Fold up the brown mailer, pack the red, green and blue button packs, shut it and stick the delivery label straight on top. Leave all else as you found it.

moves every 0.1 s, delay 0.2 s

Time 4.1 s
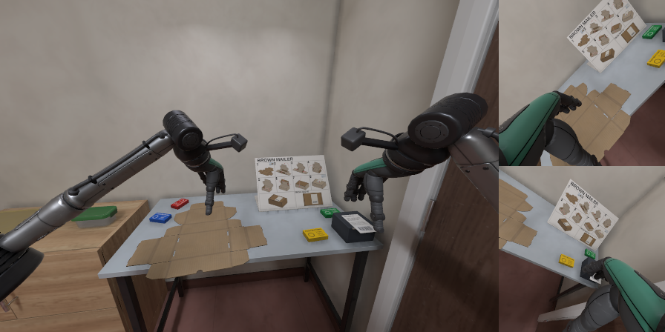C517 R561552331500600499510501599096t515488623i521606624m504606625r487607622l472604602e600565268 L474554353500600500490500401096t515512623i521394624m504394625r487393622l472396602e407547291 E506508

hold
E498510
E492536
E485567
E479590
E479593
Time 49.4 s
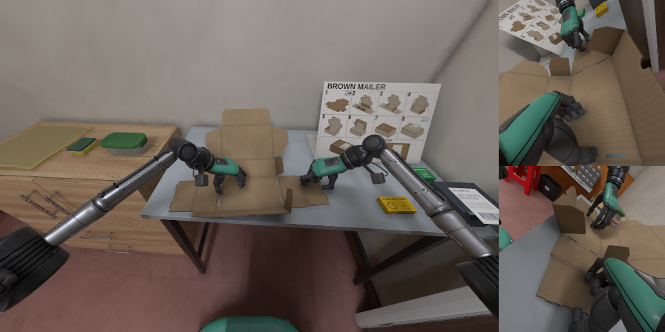C543 R556616343491600501401491512030t516516607i516578608m506544574r490540566l479539560e600577263 L482612341500600501410500457058t516490624i521417626m504417625r488414622l473416611e404575271 E500534

R495484501501500511500
R493482501501500514500
R491480500502500516500
R488481500502500517500
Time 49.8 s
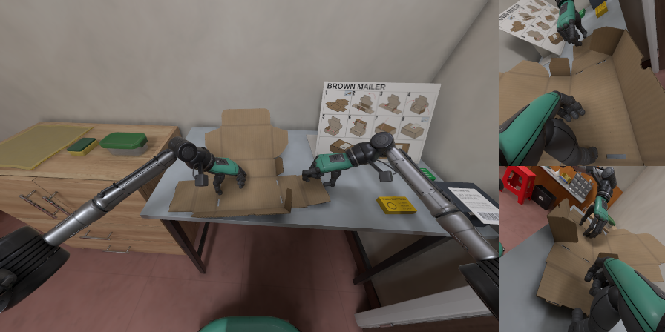C543 R555610343479598503403478512031t516515607i516578608m506544574r490540566l479539560e601577262 L482612341500600501410500457058t516490624i521417626m504417625r488414622l473416611e404575271 E500534

R485483500501500517500t501502499
R484488501501500515500t501502499
R486493501501500512500
R496502501499500501500
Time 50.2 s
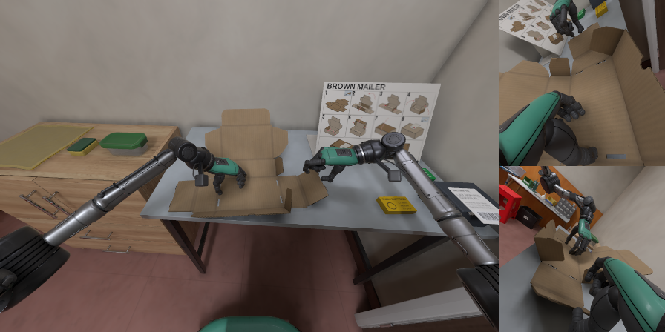C543 R550601343457590506411456511030t516516607i516578608m506544574r490540566l479539560e600579260 L482612341500600501410500457058t515490624i520417626m504417625r488414622l473416611e404575271 E500534

R507510502498500489500
R515518503497500482500
R518525503497500481500t500499500
R515530503497500481500t500498501
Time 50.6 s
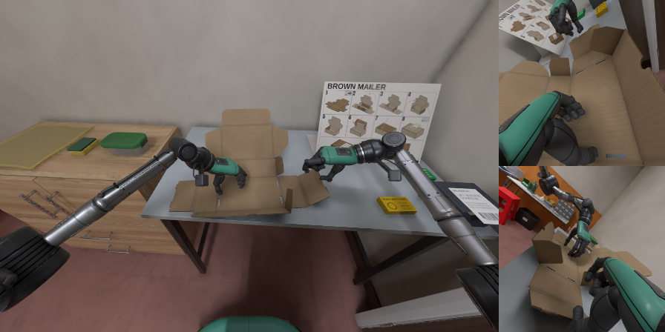C543 R551602343461592505409461511028t516518606i516578608m506544574r490540566l479539560e600580260 L482612341500600501410500457058t516490624i521417626m504416625r488414622l473416611e404575271 E500534

R510532503498500482500
R505521502499500489500
hold
R500501502500500499500
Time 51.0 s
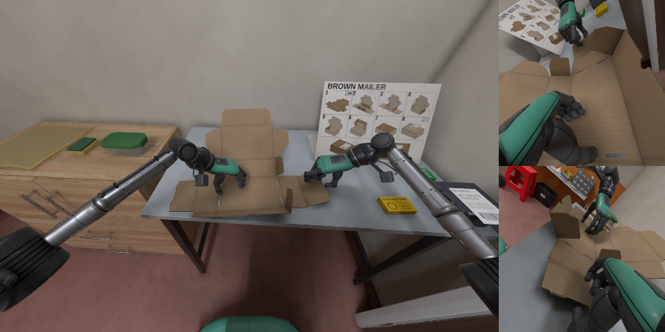C543 R558614343486599502402486512030t516516607i516578608m506544574r490540566l479539560e601577262 L482612341500600501410500457058t516490624i521417626m504416625r488414622l473416611e404575271 E500534

hold
hold
R500505500499500498500
R499507499498500496500
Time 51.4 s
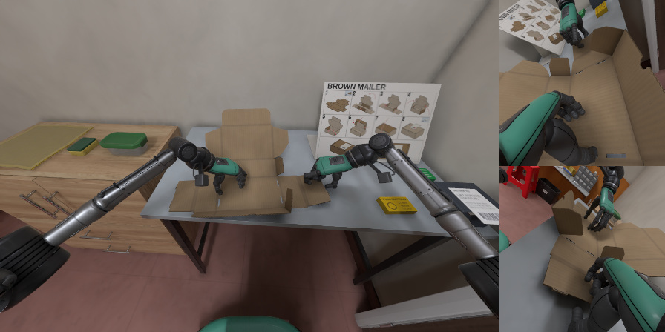C543 R558615343488599502402487512030t516516607i516578608m506544574r490540566l479539560e601577262 L482612341500600501410500457058t516490624i521417626m504416625r488414622l473416611e404575271 E500534

R491506500
R483503501
R478501501
R476497500
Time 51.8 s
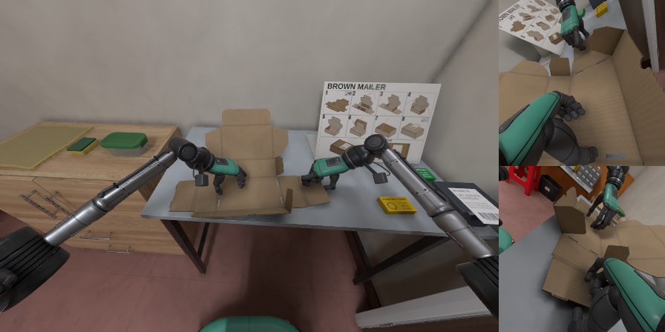C543 R556616343491600500401491512030t516516607i516578608m506544574r490540566l479539560e600577262 L482612341500600501410500457058t516490624i521417626m504416625r488414622l473416611e404575271 E500534

R474484500
R472470500500500500500
R469467499500500498500t500502499
R472468500500500494500t500502499
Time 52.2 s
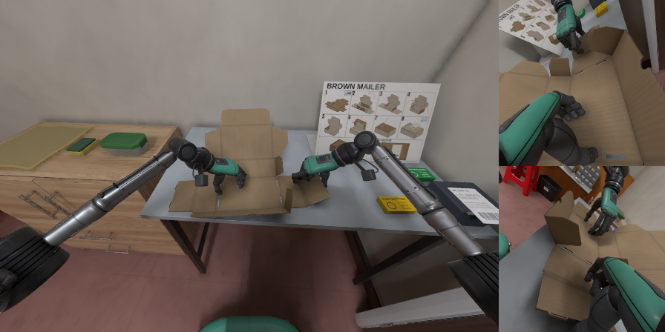C543 R547612342491600501401491512032t516514608i516578608m506544574r490540566l479539560e598578264 L481612341500600501410500457059t515491624i520418626m504417625r488414622l473416611e404575271 E500534

R472470500500500492500
R468472500500500492500e489487521
R463477500500500493500
R459482500500500494500
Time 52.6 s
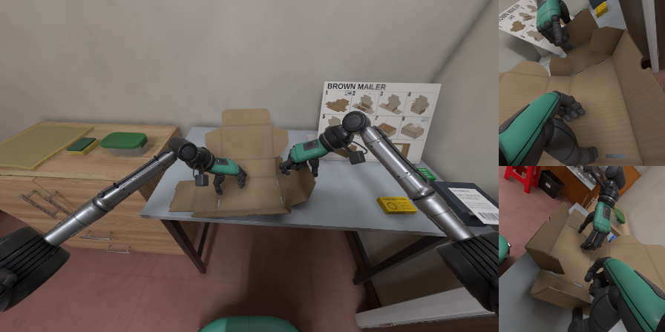C543 R536598341500600501401500512030t516516607i516578608m506544574r490540566l479539560e596575270 L482612341500600501410500457059t516490624i520417626m504416625r488414622l473416611e404575271 E500534

R456491500
R460496500
R493494501500500503500t499502499
R528488503500500507500
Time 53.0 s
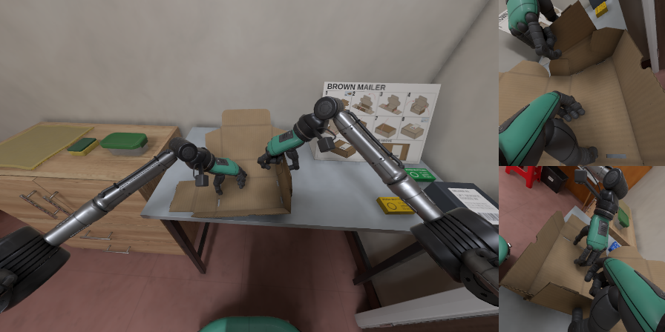C543 R519592341508600502401507512030t516516607i516578608m506544574r490540566l479539560e588572278 L482612341500600501410500457059t516490624i521417626m504416625r488414622l473416611e404575271 E500534

R549483504499500509500
R553483503499500509500
R553487498499500507500t501499500
R552491490499500505500
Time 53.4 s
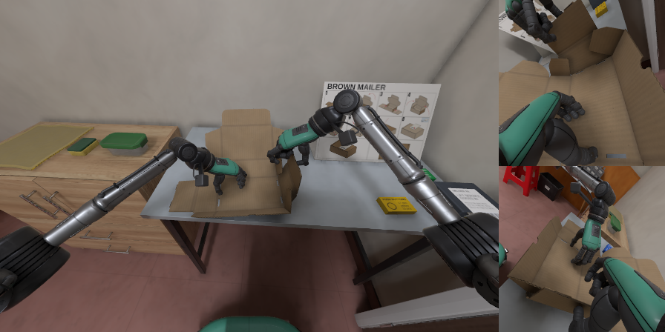C543 R530586341498600501401498512028t515518606i516578608m506544574r490540566l479539560e591571276 L482612341500600501409500457059t516490624i521417626m504416625r488414622l473416611e404575271 E500534

R547496482499500503500
R538499478
R522501485t500499500
hold
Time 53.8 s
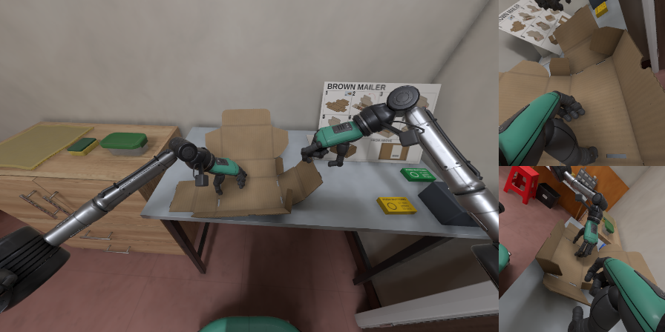C543 R550582335491600501401491512029t516517607i516578608m506544574r490540566l479539560e603570266 L482612341500600501409500457059t516490624i521417626m504416625r488414622l473416611e404575271 E500534

hold
hold
hold
hold
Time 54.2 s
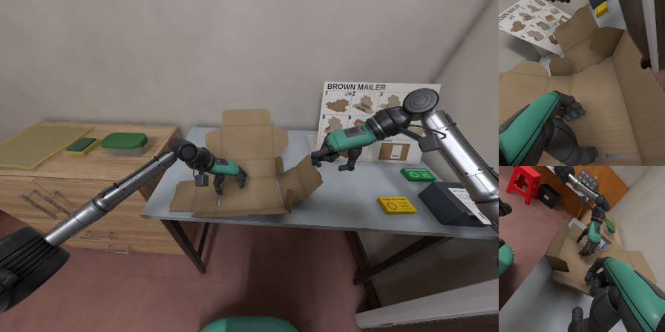C543 R554582332491600501401491512030t516516607i516578608m506544574r490540566l479539560e607569261 L482612341500600501410500457059t516490624i521417626m504416625r488414622l473416611e404575271 E500534

Rt500499501i500501502m500500501
Rt501495508i500507510m499501512r500499505l500500501
Rt502487515i502517516m498512533r499501524l501497513
Rt498478515i503522514m498541547r496526550l499509538
Rt498478508i504516507m499554538r497558550l494541547
Rt499485502i504507501m500545517r498559531l491563530
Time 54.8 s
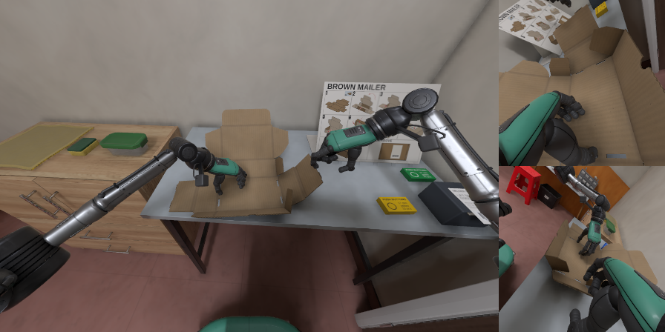C543 R554582332491600501401491512040t517511615i516586618m505544588r490538574l479538563e607569261 L482612341500600501410500457059t516490624i521417626m504416625r488414622l473416611e404575271 E500534

Rt500494500i502504499m500528503r500543506l494552507
Rt500497500i501503499m500513500r501519498l499526495
Rm500507500l501511495
Rr500504499
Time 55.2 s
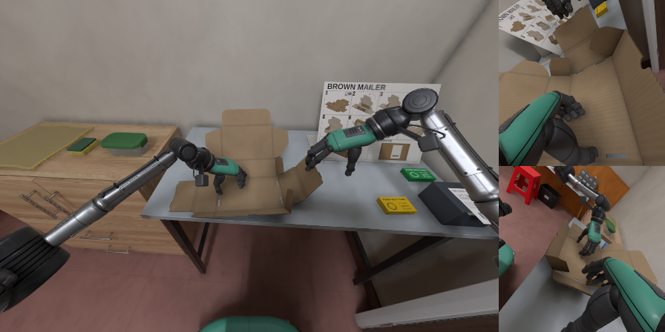C543 R554582332491600500401491512096t516489623i521603625m504599625r487598623l471593608e607569261 L482612341500600501410500457059t516490624i521417626m504416625r488414622l473416611e404575271 E500534

hold
hold
hold
hold
hold
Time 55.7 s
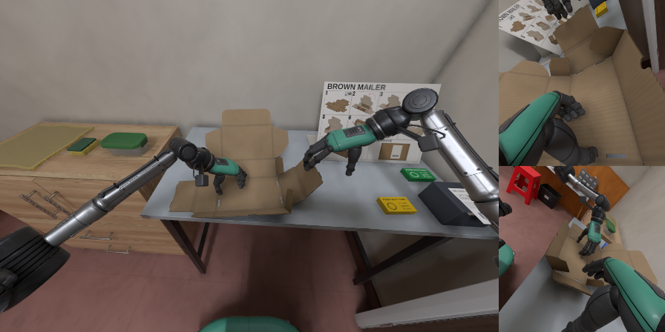C543 R554582332491600501401491512096t516488623i521606624m504606625r487607621l473602603e607569261 L482612341500600501410500457059t516490624i521417626m504416625r488414622l473416611e404575271 E500534

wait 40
R488499493500508500500t499509501i500492501m500496500r500495500l500496502
R477497484500516500500t499514501i500486501m500490500r500490500l500492504
R471497480500519500500t500515501i500485501m500488500r500488500l500490505
R470500482500519501500t500511500i500490500m500489500r500488500l500495502
R470503484500519501500m500490500r500495500l500496502
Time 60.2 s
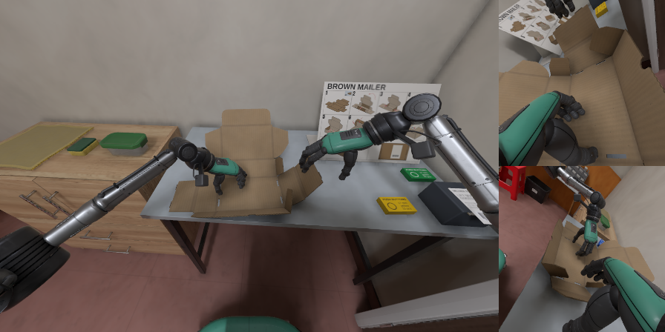C543 R548582328492600502404491526084t515498624i521595625m504600625r487600621l473596607e609570258 L482612341500600501409500457059t516490624i521417626m504416625r488414622l473416611e404575271 E500534

R469506484500519501500t500507500i500497500m500499500r500493500l500497501
R469508485500519500500t501515500i500492500m500497500
R469510485500519500500t500499500i500499500m500497500
R470513487500519501500t500496500m500496500r500499500
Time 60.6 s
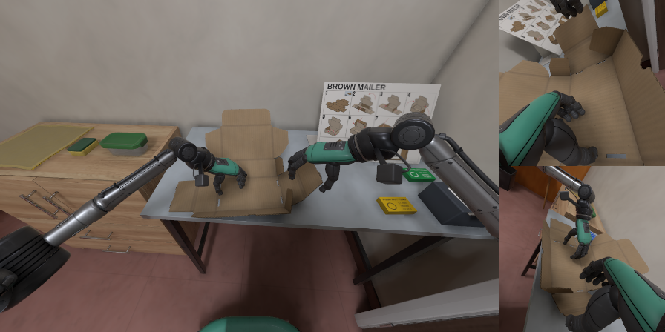C543 R535583320492600505415491552066t515508624i521587625m504591626r487590621l473589609e611572251 L482612341500600501409500457059t516490624i521417626m504416625r488414622l473416611e404575271 E500534

R471516490500519501500
R473520494500519501500
R475524497500519501500
R478528499500518500500
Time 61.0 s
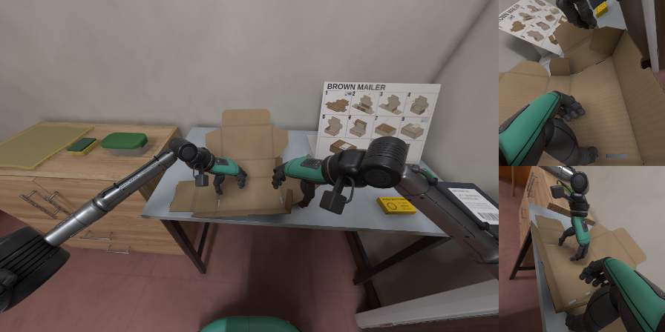C543 R523588315494600507433490573065t515507624i521586625m504587626r487588621l473587610e608577251 L482612341500600501410500457059t516490624i521417626m504416625r488414622l473416611e404575271 E500534

R480529501500516500500
R486532504500509500500
R491532508
R496519517499500499500
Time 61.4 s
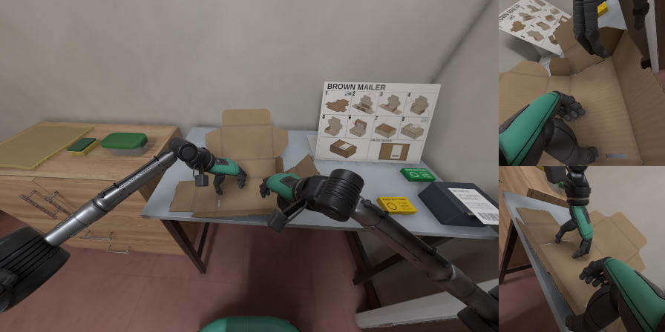C543 R514600314495599509453490587065t515507624i521586625m504587626r487588621l473587610e599586252 L482612341500600501410500457059t516490624i521417626m504416625r488414622l473416611e404575271 E500534

R498504526497500498500
R498497531494500497500
R497499531492500496500
R498510523492500496500
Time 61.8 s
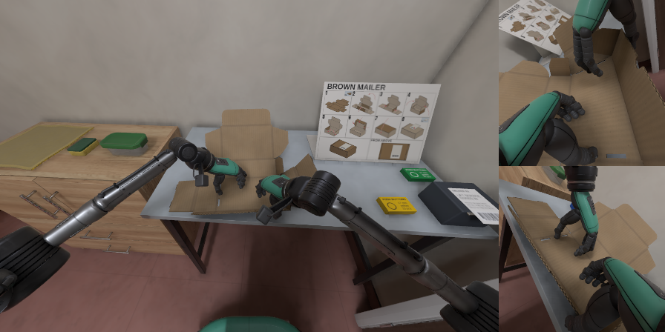C543 R512606321497600506453493588066t516506624i521586625m504587626r487588621l473587610e594589253 L482612341500600501410500457059t516490624i521417626m504416625r488414622l473416611e404575271 E500534

R499519514494500497500t499502500
R499516506
R500507503499500499500
Rt499502500
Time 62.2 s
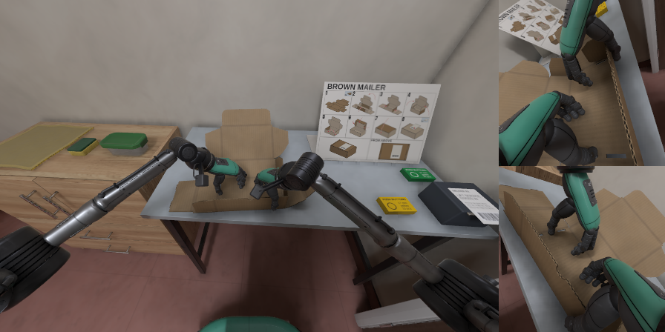C543 R512610328502600496453505588067t516505624i521586625m504587626r487588621l473587610e588588262 L482612341500600501410500457059t516490624i521417626m504416625r488414622l473416611e404575271 E500534

hold
R500503502t499502501
R500505502t499502501
R500508502t500503501
R500510502t500503500
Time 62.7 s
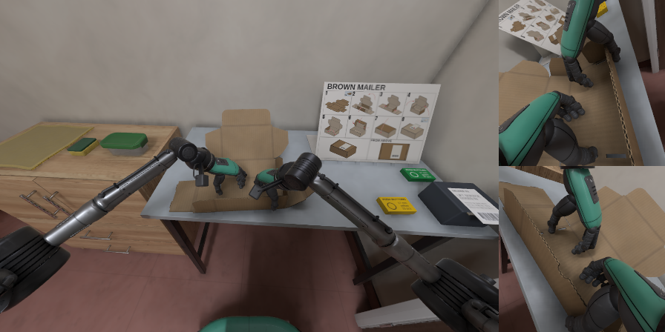C543 R512610328503600495453505588066t515506624i521586625m504587626r487588621l473587610e587588262 L482612341500600501410500457059t516490624i521417626m504416625r488414622l473416611e404575271 E500534

R500510502
R500511502i500501500
R501513501t500502500
R501515501i501502500m500502500
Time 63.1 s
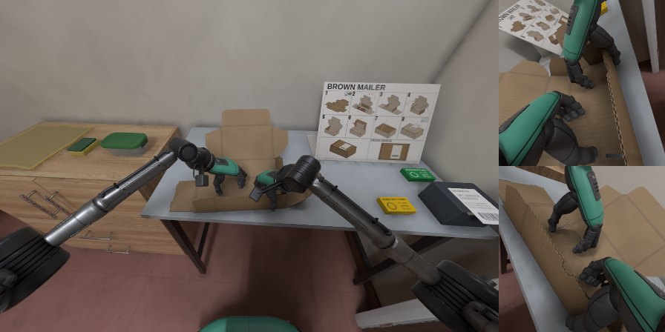C543 R512612329502600496453504588064t515507625i521586625m504586625r487588621l473587610e588589261 L482612341500600501410500457059t515490624i520417626m504416625r488414622l473416611e404575272 E500534

R501516501i501503500
R501516501m500503501 L498516499
Ri501504501m500504501
L498516500
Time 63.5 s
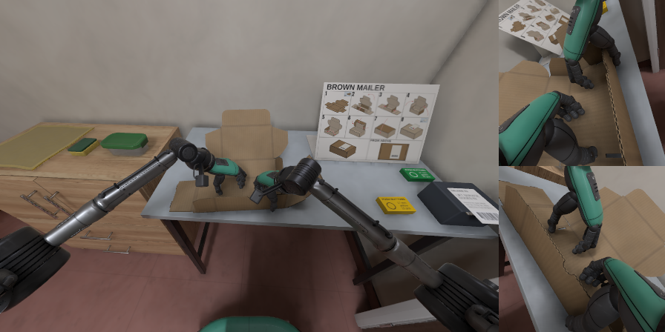C543 R511613329501600499453502588064t515506624i521585625m504585624r487588621l473588610e588589261 L482612342500600501410500457059t515489624i520416626m504415625r488414622l473416611e404575272 E500534

Rt500503500i501505501
R501516501m500505502 L499501503499500500500t500501500l499496499
R501517501 L499496502t500502500i501498500m500499500r500499500
R501518501i501506501 L497487500t500503500l499496499
Rm499506502 L489474497t500509500i500492500m500493500r500493500l500493498
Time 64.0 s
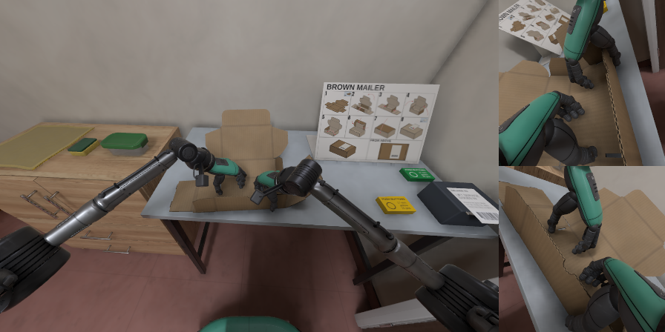C543 R511613329500600499453501588064t515507624i521585625m504585625r487588621l473588610e588589260 L481612341499600500410500457059t515489625i520416626m504415625r488414622l473416611e404575272 E500534

Ri502508500m499507501 L480464496499499500500t500514500i500487500m500487500r500488500l499487495
Ri502509500m499508501 L475470498499492500500t500517499i500483499m500483500r500483500l499484493
R501519501 L474480500499485500500t500517496i500483496m500482498r500485499l500487494
Ri502509500m499508501 L474486501499482499500t500517493i500484493m500482494r500483495l500487492
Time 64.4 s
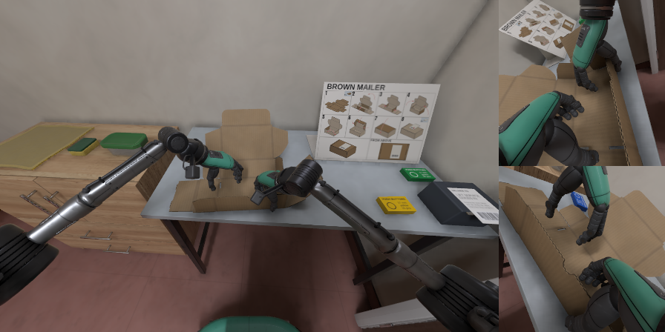C543 R511612329500600500453500588064t515506624i521584626m504585625r487588621l473588610e588589260 L477601339500600501410500457074t515498625i521408626m504409626r488408622l473409608e400572271 E500534

Ri502510500m499508501 L474488502499481499500t500516492i500484491m500486493r500487494l500486490
L474493505499480500500t500518490i500486490m500484489r500481488l499485488
Ri502511500m500507501 L474499509499480500500t498516489i500485489m500486490r500482487l497483485
Rm500507501 L475506513499481500500t500511491i500488490m501488491
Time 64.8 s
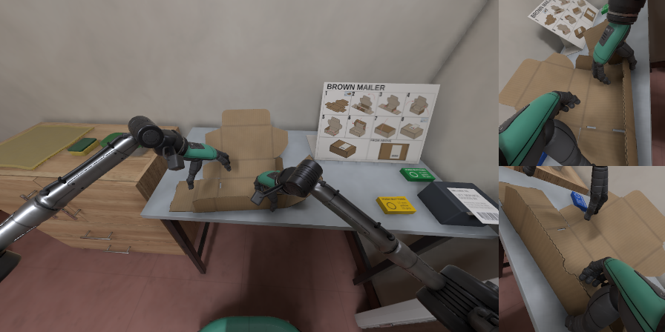C543 R511613329500600500453500588065t515506624i521584625m504587625r487588621l473588610e589589260 L467593338501600500423501436096t515519619i521387620m504387621r488387618l473394601e392568265 E500534

Ri502512499 L475511516499481500500m501492494
Rt499504500 L476515518499481500500t501502497r500498498l499496495
Ri502513499 L477516518499481500500
Ri502513500m500506502 L481518518499481500500l499498497
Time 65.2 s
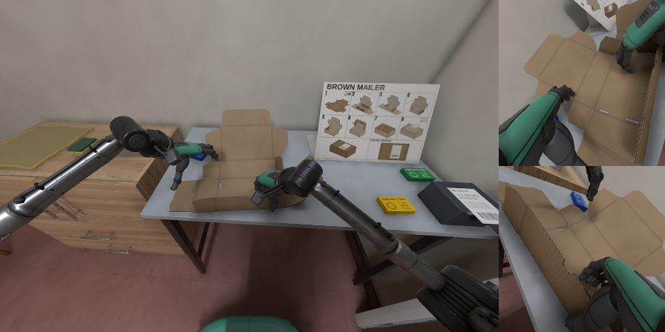C543 R512613329500600500453500588065t515506624i521585625m504588625r487588621l473588610e589589260 L456594342501600500444501417096t514535608i521371608m504371610r487370605l470377587e388567261 E500534

L486520518499481500500
Ri502514500 L493524518499486500500
Ri502514499 L500527517500492501500
Rm500505502 L508532509e508509502
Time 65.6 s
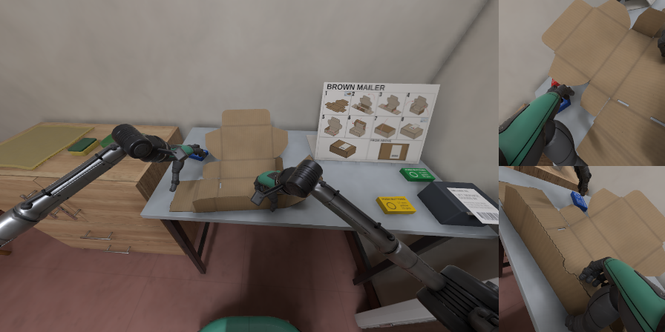C543 R512613329500600500453500588065t515507624i521585626m504588625r487588621l473588610e589589260 L448600348501600499470500405096t515536606i521370607m504369608r487369605l470377586e389569260 E500534

Ri502515498 L513533500500499500500
L510517492499500500500
Ri499502500m500503502r500498500 L505497486498500500500
Rt500510500i498493501m500500501l499499500 L503487481497500501500i501501501
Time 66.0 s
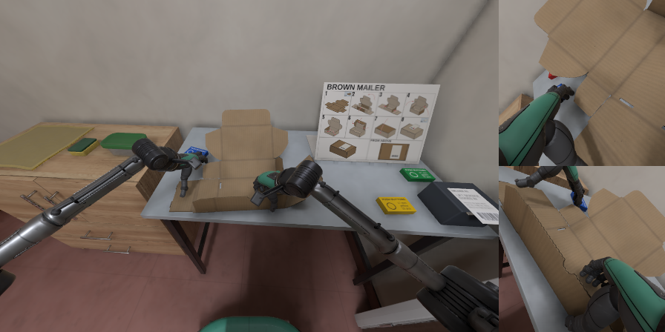C543 R511613329500600500453500588071t515506624i523597625m504587624r487588621l473588610e589589260 L450612350501600499477500403096t515536606i521370607m504369608r487369605l470377586e392573261 E500534

Rt500515500i498488502m500498501 L504489477497500501500i502502503
R501518499t501520499i499486501m500496501 L506497472496500501500i503504504
Ri499487502 L507504469494499501500
Rt500518500 L510508477494494501500i505508507
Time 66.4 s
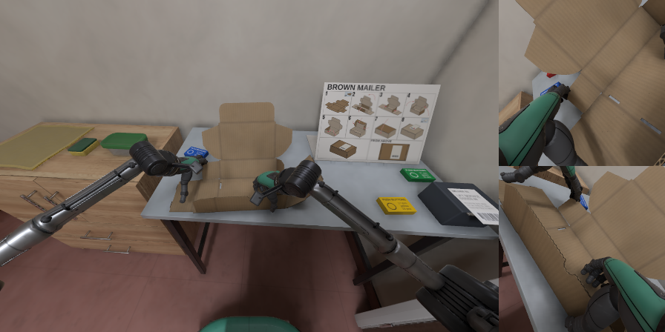C543 R511613329501600500453500588072t515505624i522599624m504586623r487586621l473585610e588589260 L452608343501600498478498402096t515536606i519366604m504369608r487369605l470377586e390571258 E500534

R502519500t500516500i499489502m501497502 L510505492497489501500i504506505
L511503502499486500500
L512503506501486500500t500498503i500505504m500503503r500503503l501501501
Rt501516499 L510505509503489500500t500498502i499502501m500501501r500507506l501503504
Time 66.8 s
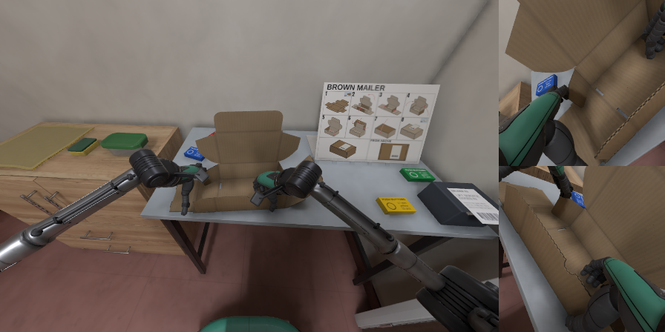C543 R511613329500600501453499588070t515507624i521596625m503587624r487586621l473583611e589589260 L455609333500600494488494401096t515536606i522371608m504369608r487369605l470377586e389573256 E500534

Rt501517499i499490501 L508506511505493501500t500490507i499506503m500504501
L504505510t501480512i500510505m500506502
L501504509t502473514i501515507m500508503
L500503509i501513506
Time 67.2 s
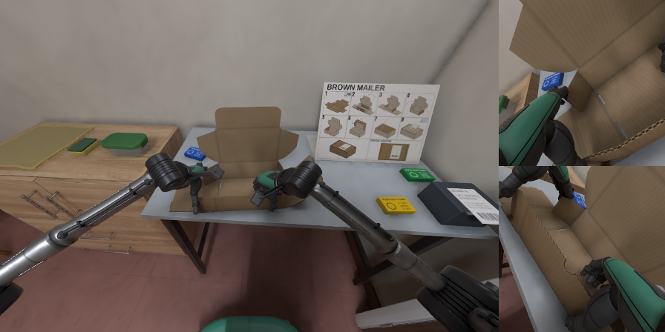C543 R511613330500600501453499588070t515506624i521596625m503586624r487586621l473583611e589589260 L459610336502600499505499400096t514534609i520375610m504371610r487375610l471380590e394577259 E500534

L500502509t502478507i500512505m500507503r500503502l501502502
L500501508t501482505i500509504m500505503r500504503l501503503
Rt500516499 L500500507t501484503i500508503m500506503r500505504l501504504
L501500506t500487502i501507504m500506504r500505504l500504504
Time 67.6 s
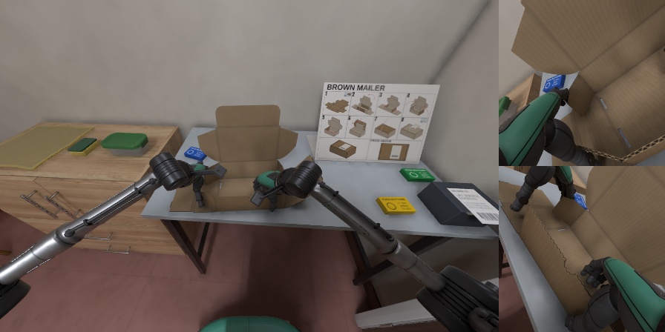C543 R511613330500600501453499588070t515506624i521596625m503586624r487586621l473583611e589589260 L459610338501600500506500400096t516507623i520390617m504380613r488377611l471381590e395577260 E500534

L501500505t501488500i501508504m500506504r500506504l500505504
Rt500515500i499491501 L502500505t501490500i501507504m500506504r500505503l500505504
L503501505t501486499i500517506m500515507r500508504l500507505
Rt500514500 L503502504t500484499i500516506m500514507r500511505l500509507
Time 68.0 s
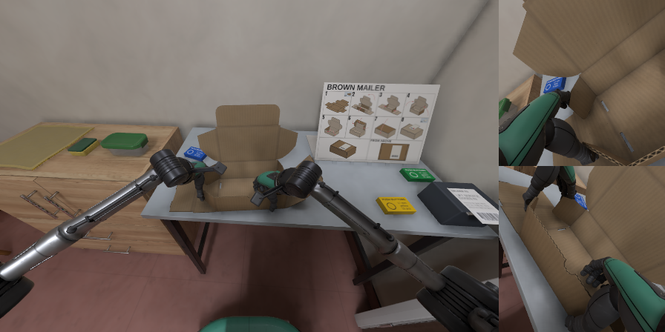C543 R511613330500600501453499588070t515506624i521596625m503586624r487586621l473583611e589589260 L459609339501600500505500400082t516490626i520398622m504387618r488383616l472386595e396577261 E500534

Rt500515500 L503502503t500485499i500514504m500511505r500511504l500509506
L504502503t501482496i501517498m500517501r500512502l500509506
L504502503t501488496i501514497r500514500l501511505
L505502503t502488494i501512496m500516498r500512500l501510505
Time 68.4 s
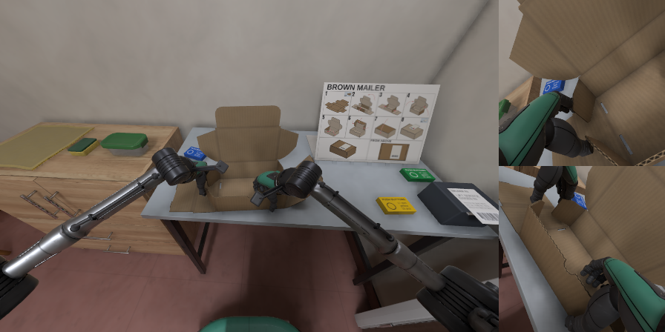C543 R511613330500600501453499588070t515506624i521596625m503586624r487586621l473584611e589589260 L460608340501600500505500400051t515474625i520414628m505402625r488394621l472396602e397577262 E500534

Rt500517499i499490501 L505502503t500502499i500501499m500506500
Lt500514502i500493500m499500500
Lt499521504i500489501m499495501
Lt500520503i501490500
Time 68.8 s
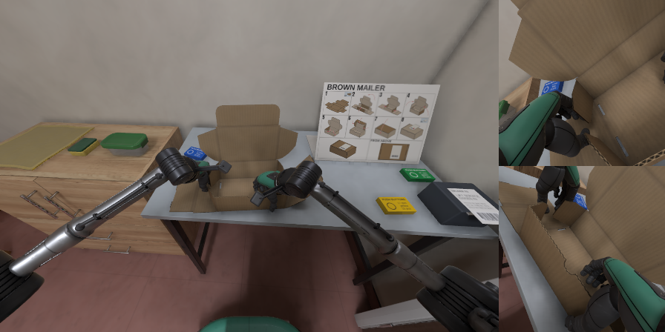C543 R511613330500600501453499588070t515506624i521596625m503586624r487586621l473584611e589589260 L462608340501600500505500400021t516461620i521429625m505419624r488409621l473408608e398578263 E500534

Rt500516499i499491501 Lt500515502i501493501m500496501
Lt501510501i500495500
Rt500515500 L505502503t501506500i500497500r500501500
Rt500514500 L512501504500500501500t501504500r500502500l500502501
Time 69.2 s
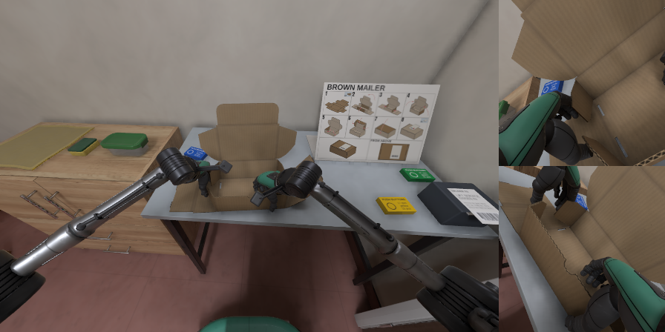C543 R511613330500600501453499588070t515506624i521596625m503586624r487586621l473584611e589589260 L463608340501600500505500400052t514483624i521417626m504414625r488410622l473408608e398578263 E500534

Ri499492501m501498501l500503499 L518500504t501504500m500501500r500504500l500503501
L520501503i500501500e513502511
Rt500515500 L520502502t501507500i501497500m500498500r500499500l500499500
L521502501t502507500i501496500l500497499
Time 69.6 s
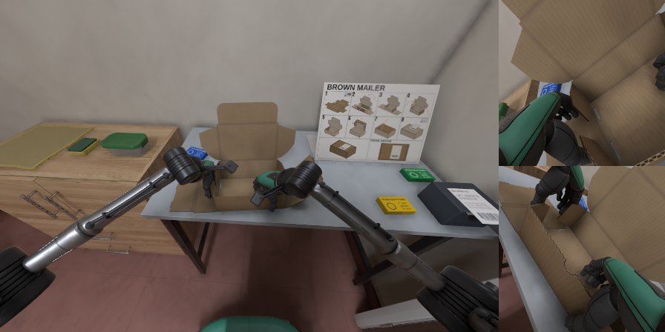C543 R511613330500600501453499588070t515506624i521596625m503586624r487586621l473584611e589589260 L467608340500600500505500400061t514490625i521414626m504413626r488412622l473410609e402579265 E500534

L522502500t502509500i501493500m500495500r500495500l500496498
L521501501t503511499i501492500m500494500r500494500l500495498
L519501502t503510499i501492500m500494500r500494500
L517502501t503512499i501489499m500493500r500493500l499493497
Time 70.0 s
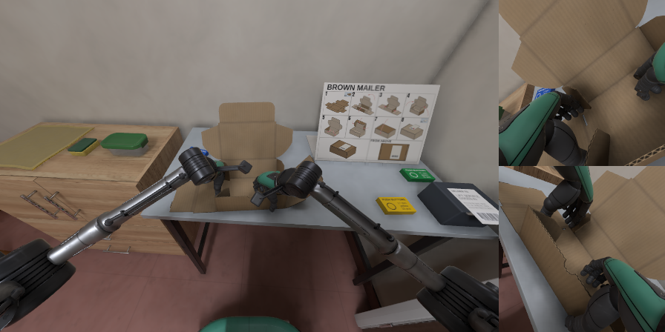C543 R511613330500600501453499588070t515506624i521596625m503586624r487586621l473584611e589589260 L475608340500600500505500400071t514496625i521410626m504411626r488410622l473409609e407581269 E500534

Ri499491501 L514502501t502510499i501491499m500494500r500494500l499494497
L510503500t502511498i501489498m500492500r500492500l499493497
L506503500t502510497i500492498l499493497
Lt504515495i500491496m500493499r500493500l499492496
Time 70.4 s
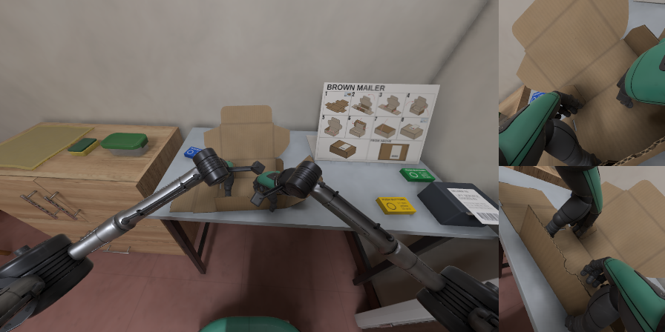C543 R511613330500600501453499588070t515506624i521596625m503586624r487586621l473584611e589589260 L481608339500600500505500400090t515506625i521399625m504403626r488402622l473405607e412582271 E500534

Lt505517494l500495497
L501503501t505518494l500497498
Lt506518493i500496498
Lt506519493
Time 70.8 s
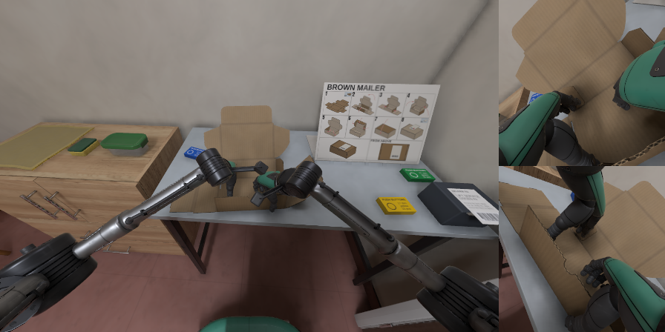C543 R511613329500600501453499588070t515506624i521596625m503586624r487586621l473584611e589589259 L483608339500600500505500400096t513506624i521392623m504395625r488394622l472397603e413582272 E500534

Li500497498
Lt507519492i500497499
Lt507520492i500497499
Lt507521491
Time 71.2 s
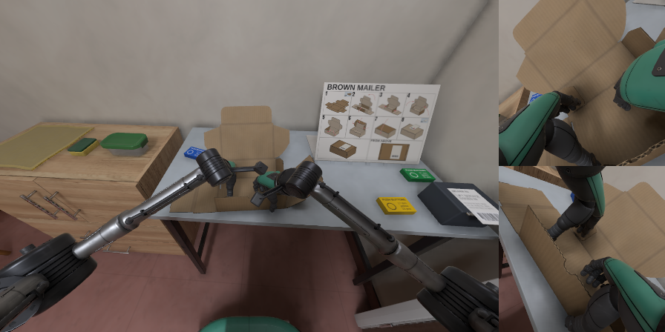C543 R511613329500600501453499588070t515506624i521596625m503586624r487586621l473584611e589589259 L482608339500600501505501400096t514508624i521392623m504394625r488393622l472398603e413582271 E500534

Lt507521491i500499500
Lt507522490i500501500
hold
Lt507522490i500502501
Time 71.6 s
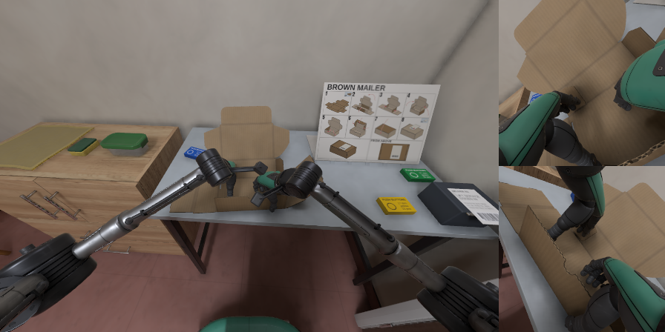C543 R511613329500600501453499588070t515506624i521596625m503586624r487586621l473584611e589589259 L482608340500600501505501400096t514509624i521390623m504394625r488393622l472398603e413582271 E500534

Lt507522490
Lt507522490i500502501
hold
Lt507523490i500502501
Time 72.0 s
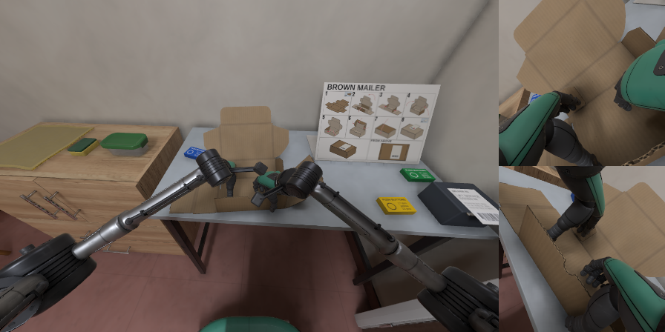C543 R511613329500600501453499588070t515506624i522595625m503586624r487586621l473585610e589589259 L482608340500600501505501400096t515511623i521392623m504394625r488393622l472398603e413582271 E500534

L503502501t507525488i500499499m500497499r500498498l500498498
L502502508t507526488
L502502512t507525488i500496498m500497499r500497498
L502500512t506521489i501493497
